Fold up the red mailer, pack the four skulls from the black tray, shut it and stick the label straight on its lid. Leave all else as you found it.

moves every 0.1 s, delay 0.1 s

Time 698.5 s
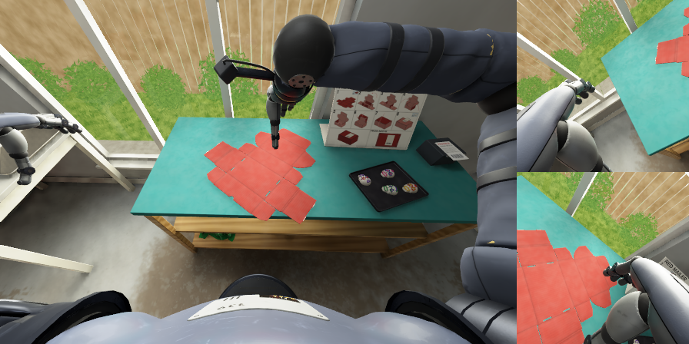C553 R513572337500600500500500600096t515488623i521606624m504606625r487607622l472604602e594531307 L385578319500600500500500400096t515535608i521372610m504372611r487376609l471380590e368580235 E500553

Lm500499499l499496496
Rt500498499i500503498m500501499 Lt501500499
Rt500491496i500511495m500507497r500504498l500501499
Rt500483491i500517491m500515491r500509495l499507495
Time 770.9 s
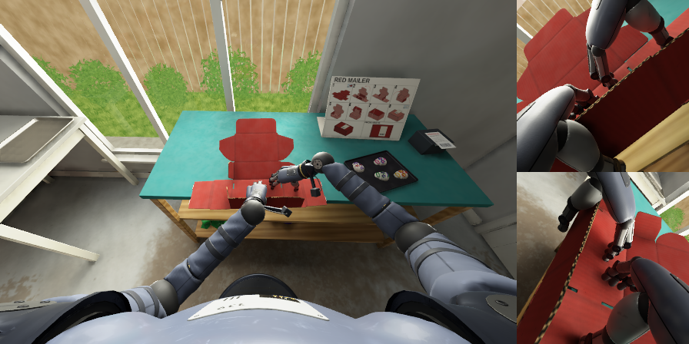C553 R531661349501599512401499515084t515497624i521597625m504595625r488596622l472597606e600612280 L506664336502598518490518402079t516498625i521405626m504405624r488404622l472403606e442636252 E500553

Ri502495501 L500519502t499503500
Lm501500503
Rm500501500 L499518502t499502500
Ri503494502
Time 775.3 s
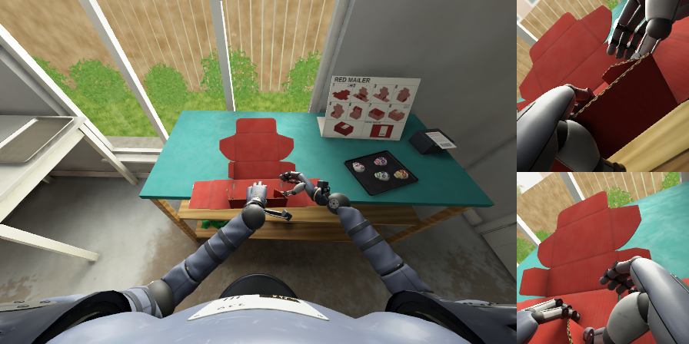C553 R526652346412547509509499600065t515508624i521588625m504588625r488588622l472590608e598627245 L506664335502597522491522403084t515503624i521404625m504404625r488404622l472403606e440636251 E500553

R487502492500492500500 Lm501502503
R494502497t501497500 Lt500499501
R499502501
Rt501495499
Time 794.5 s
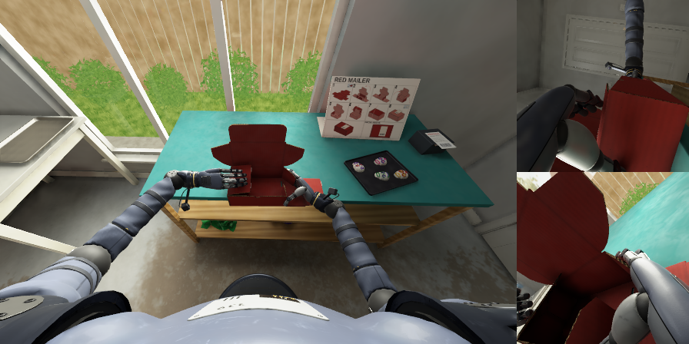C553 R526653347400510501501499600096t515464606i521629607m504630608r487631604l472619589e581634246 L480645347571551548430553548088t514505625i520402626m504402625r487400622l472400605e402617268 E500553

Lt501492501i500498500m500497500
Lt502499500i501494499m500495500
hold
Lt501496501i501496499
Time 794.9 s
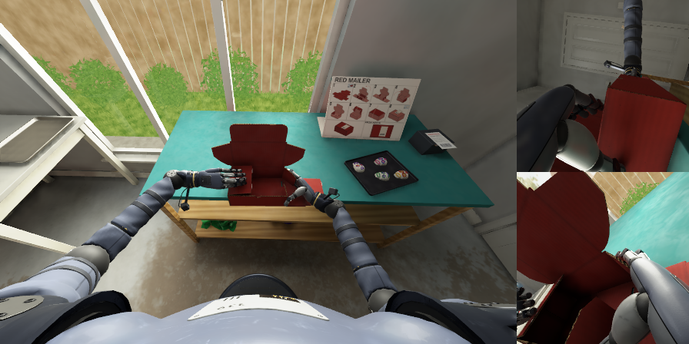C553 R526653347401510501501499600096t515463606i521630607m504630608r487631604l472620589e581633246 L480645347571552548429553547084t514503625i520405627m504404625r488403622l472405607e402616268 E500553

hold
L504502504499500500500
L504504507496497504500
L504506509493494508500
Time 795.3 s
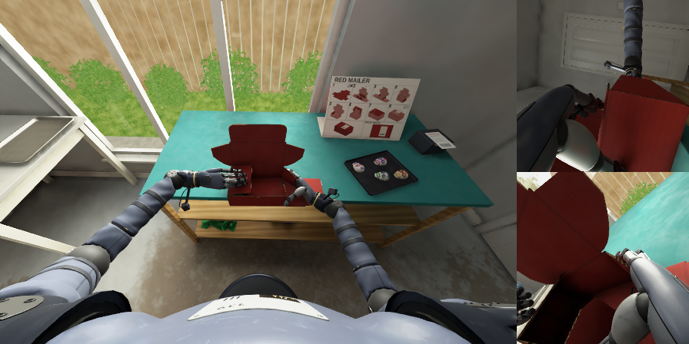C553 R526653347401510501501499600096t515463606i521630607m504630608r487631604l472620588e581633246 L481645347571552548429553547089t515506625i520403627m504402625r488403622l472405607e402616268 E500553

Rt499504503 L504508510492493510500
L503508510492494510500
L502508508491494511500
L502509505490493511500
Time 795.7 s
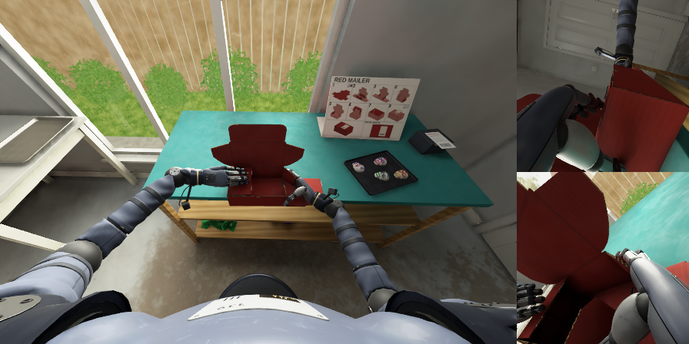C553 R526653347401510501501499600096t515464606i521630607m504630608r487631604l472620588e581634246 L481647349557566548418546535085t515502626i521402626m504402625r488404622l472405607e398612270 E500553

L502509504490493511500e493488509
L501508503489493512500e494487511
L500509503488494512500t500499500
Rt499503502 L499510502488495511500
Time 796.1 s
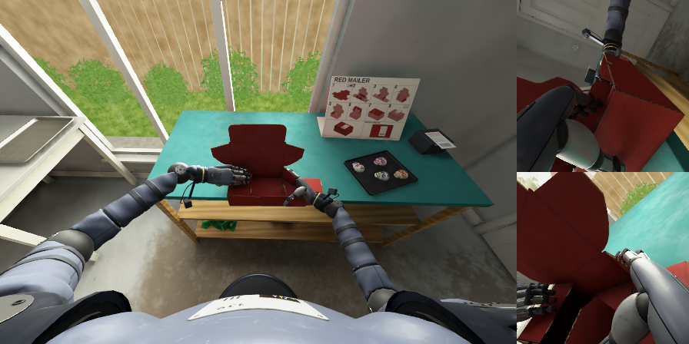C553 R526653347401510501501499600096t515464606i521630607m504630608r487631604l472620588e581634246 L481650349539582542408534519082t515499626i521402627m504402625r488404622l472405607e394607275 E500553

L499508502490496509500
hold
hold
L501504503i501500500r500501500
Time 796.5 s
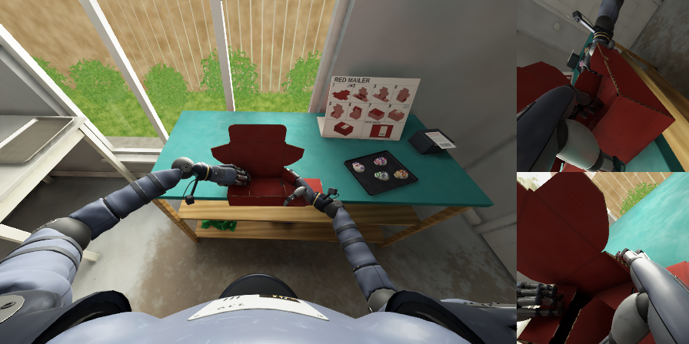C553 R526653347401510501501499600096t515464606i521630607m504630608r487631604l472620588e581634246 L479653348527590533404525510082t515498626i520402627m504402625r488404622l472405607e394602279 E500553

R501502504499500500500 L501502504
L501502504
hold
R499502500i500499501l497501499 Li500499500
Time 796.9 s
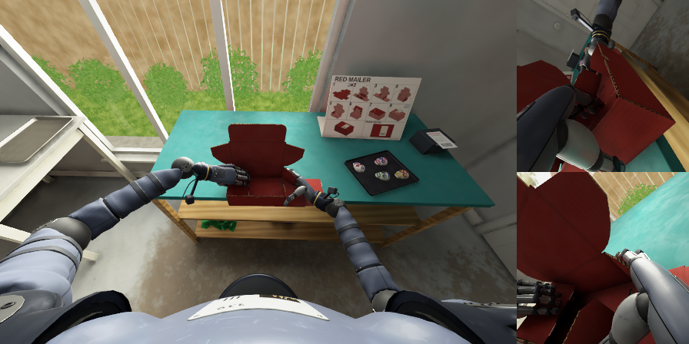C553 R526653346401514501501499600096t514465607i521628608m504630608r487631604l470618590e582633244 L479653347527591533404525510081t515498626i521402627m504402625r488404622l472405607e393602278 E500553

Ri499500500l497501499
Rt500501501l498501499
Rt501501501i500500499
R499507500497500505500 L500503499498499502500t500499500
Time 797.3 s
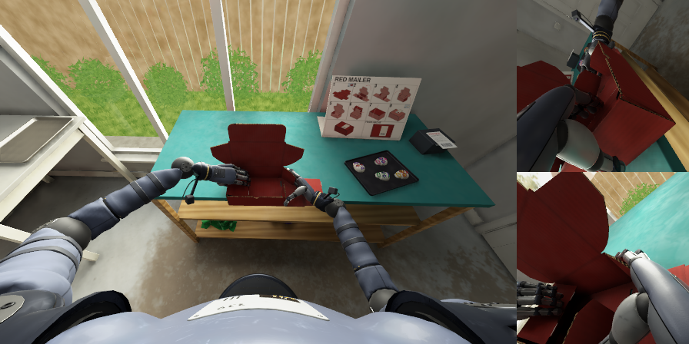C553 R526653346401512501500499600096t514465607i520628608m504630608r487631604l470619589e581633245 L479653348527591533404525510082t515498626i520401626m504402625r488404622l472405607e394602278 E500553

R497515498495499510500t501500500l498500500 L498505496494498506500
R496519497494499510500i500501500l498500500 L498507496491498509500
R496521497t501500500 L498510499489498510500
Rt501499499 L498512502489498510500l500499500
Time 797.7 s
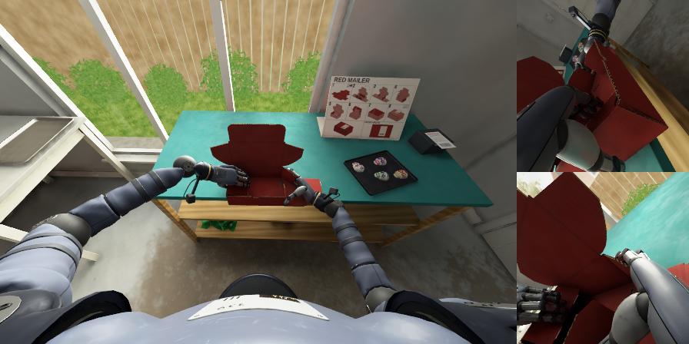C553 R526653347400507500500499600096t515465607i521629607m504630608r487631604l471619589e580634247 L479654346519595526402518506082t515497626i520400626m504402625r488404622l472405607e394601282 E500553

Ri501500500 L498511502490498510500
R497519497493499510500 L498509502492498509500m500501500
R497519497 L497507502495499506500m500501500
L497505502497500503500i500502500
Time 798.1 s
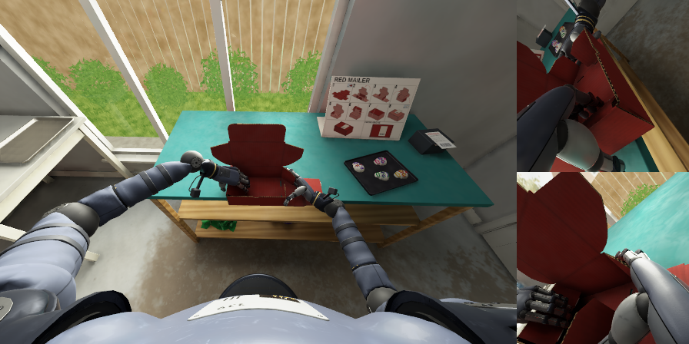C553 R526653347400510501501498600096t515464606i521629607m504630608r487631604l471619589e580634247 L477658345505599513400504501081t515497626i521400626m504401625r488404622l472404607e397598287 E500553

L498504502499500502500t500499500
L498504502t500497500i500503500m500502500
Ri500501500 L497503503500500499500t500495500i500503501m500503500r500501500
Ri499501500 L497502503499500497500t500495500i500504501l500501500
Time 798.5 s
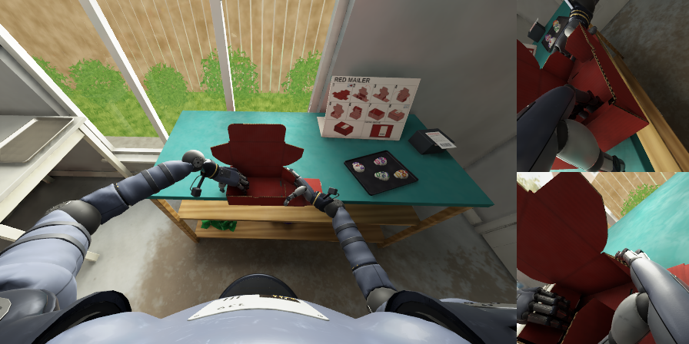C553 R526653347401510501501498600096t515464606i522630607m504630608r487631604l471619589e580634246 L476659345501599511400501501080t515496626i521402626m504402625r487404622l472404606e398598288 E500553

L497501503499501495500t500494500i500505501m501504500r500502500
L496500503500501493500t500494500i500506501m501504500l500501501
Ri500499500 L496500503500501492500t500494499i500507500m500505500r500502500l500501501
L496501503499501493500t500499499i500505500m500503500r500502500l500502501
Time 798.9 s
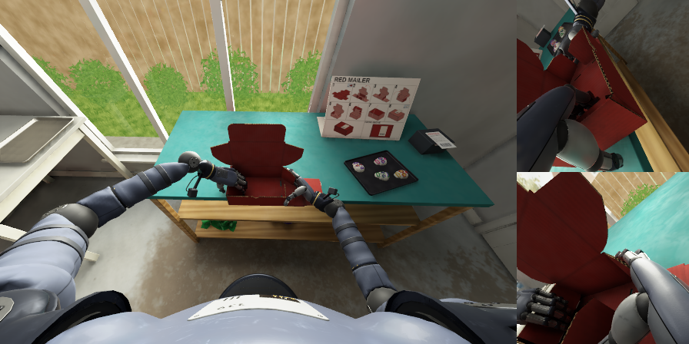C553 R526653347401510501500498600096t515464606i521631607m504630608r487631604l471619589e580634246 L475659344508599511400508502070t515490626i521404627m504405625r488406622l472405607e396599285 E500553

L496501504499501493500t500505499i500502499r500503500l500503501
L498501504500500497500t500503499i500504499m500504500r500506500l500506502
L501503503500499504500r500506500
L503503503500499509500t500498500i500505500m500504500
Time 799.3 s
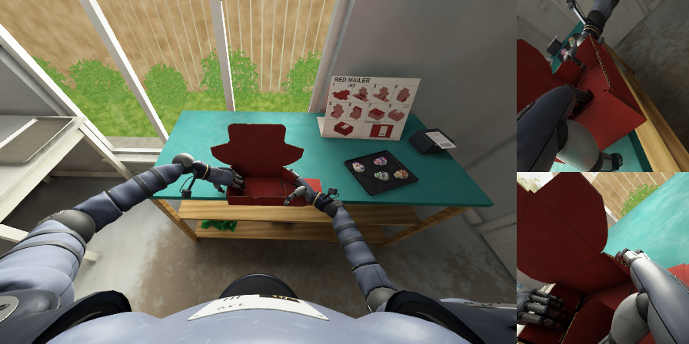C553 R526653347401510501500498600096t515464606i521630607m504630608r487631604l471619589e580634246 L474659344518598510402517503068t515490625i521406626m504407625r488408622l472408608e395600283 E500553

L504503503500499510500t500496500i500505500m500505500r500505500l500504500
L503504503499499508500t500496500i500505500m500505500r500504500
L501503504r500504500l500503500
Lt500496499i500505500m500504500r500504500l500503500
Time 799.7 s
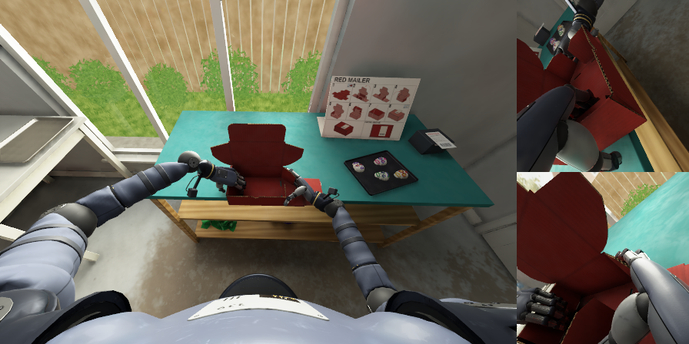C553 R526653347401510501500498600096t515464606i521630607m504630608r487631604l471619589e580634247 L475659344506599511400505501061t515488625i521411625m504412625r488415622l472414609e396598286 E500553

Rl497499501 Lt500496499i500505500m500505500r500504500l500504500
L500502503t500496500i500505500r500504500l500504500
Lt500496500i500505500m500505500r500505500l500503500
Lt500496500i500505500m500505500r500505500l500503500
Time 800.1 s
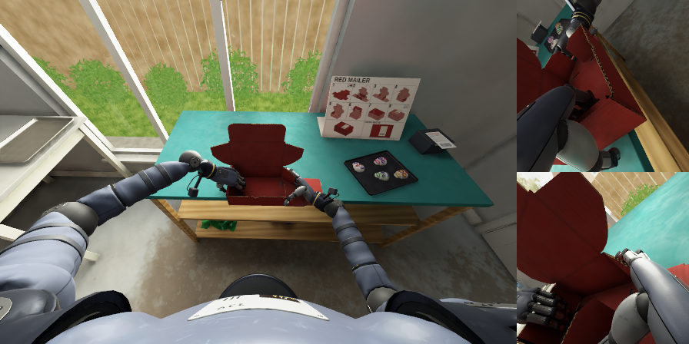C553 R526653347401510501500498600096t515464606i521630607m504630608r487631604l472619589e580634246 L475659344504599511400504501051t515483624i521416625m504417625r488419622l472419609e397598287 E500553

L499502503500500498500i500505500m500505500r500505500l500503500
L498501503499501495500t500496499i500505499m500505499r500501500l500504500
L497501503499501492500t500494499i500506499m500505499r500502500l500504500
Ri501500500 L496501503499501491500t500493499i500506499m500505499
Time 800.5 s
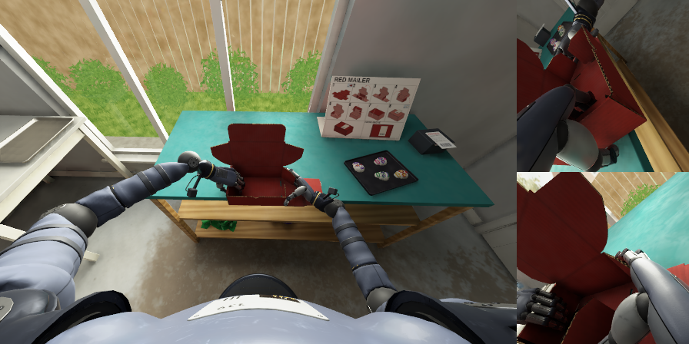C553 R526653347401510501500498600096t515464606i521630607m504630608r487631604l472619590e580634246 L474659344507599511400507502043t516479624i521421625m504421625r488423622l472422609e396599286 E500553

L496501503500500492500t500493499i500506500m500505500r500502499l500503500
L498501503500500494500t500493499i500507500m500505500r500502499
L500502503500500499500t500493499i500507500m500506500r500502500l500503500
Rt499500500 L502503503499500506500t500493499i500508499m500506499r500501500l500503500
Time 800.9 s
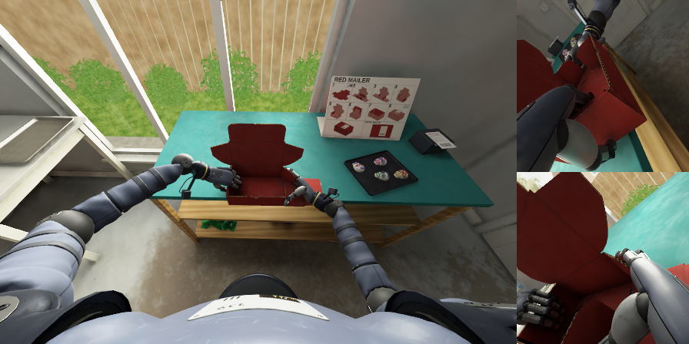C553 R526653347401510501501498600096t515464606i522630607m504630608r487631604l472619590e580634246 L474658344519598511402519503030t516470623i521425625m504425625r488425621l472426609e395601282 E500553

L503504503499499510500t501493499i500509499m500507499r500501500l500504500
Ri499500500 L503504503500499511500t501492498i500509499m500507499r500502500l500504500
L502505503500499509500t501489497i500509499
Lt501486496i500509498m500506499r500502500l500503500
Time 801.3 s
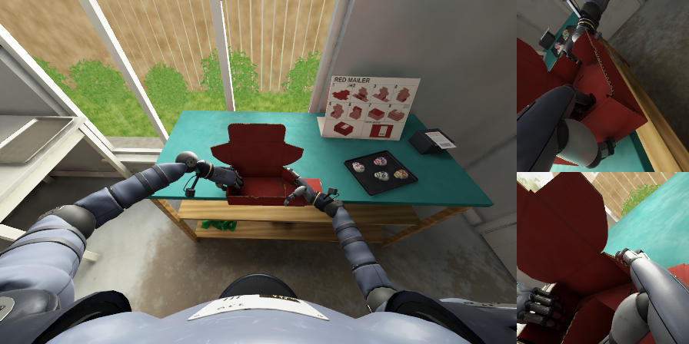C553 R526653347401510501500498600096t515464606i522630607m504630608r487631604l472619589e580634247 L474658345508599511400508502024t516468623i521429625m504429625r488426621l472430609e396598286 E500553

Lt501484495i500509498m500506499r500502500
Lt501483494i500509498r500502500
Lt501482494i500510498m500506499r500502500
Lt502481493r500503500
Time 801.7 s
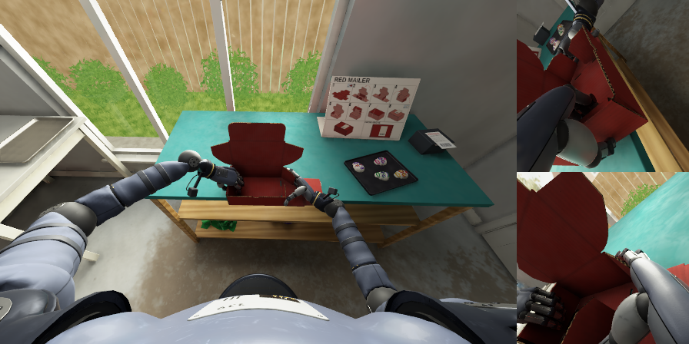C553 R526653347401510501500498600096t515464606i521631606m504630608r487631604l472619589e580634247 L475658345505599512400505501023t516468623i521430625m504430625r488429621l472433609e396598287 E500553

Rl497499501 L499506503499500500500
L498505503499501496500t502479492i499511498m500507499
L497505503499501493500t502478491i499512497m500507498r500503499
Ri500498501 L497504503499501492500t502477491i499514497m500509498l500502500
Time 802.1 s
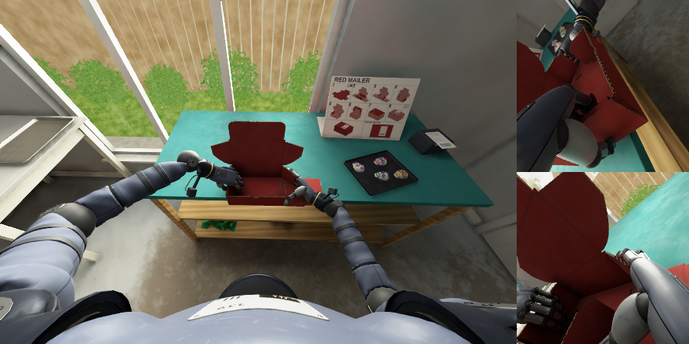C553 R526653347401510501501498600096t515464606i521631606m504630608r487631604l472618590e580634247 L474658345508599511400508502022t516467623i521430625m504430625r488431622l472433609e396598286 E500553

L497503503499501493500
Rt501500500 L498502503499500494500t502477490i500516496m500510497r500504499l501502500
L500503503500499499500t503476490i500516496m501510497l501503500
L502503503500499506500t503475489i500516495m501510497
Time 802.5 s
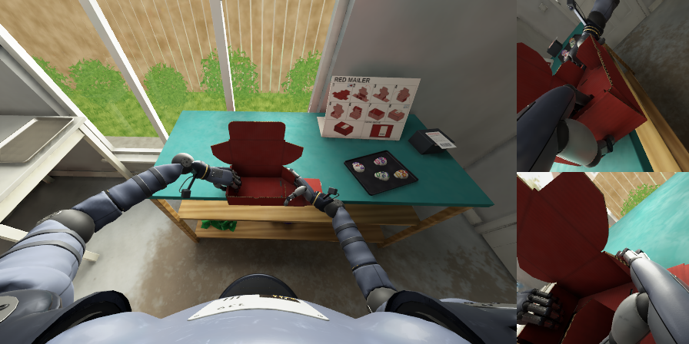C553 R526653347401510501501498600096t515463606i521630606m504630608r487631604l472618590e580634246 L474658344519598510402519503017t516464622i521432625m504432625r488432621l472433609e395600283 E500553

Ri500498502 L504503503499499510500
L505505503499499511500t503473487i499516495m500509497r500503500l500503499
L504505503500499508500t503471486l500503499
Rt500501501 L503505503499499504500t503470485
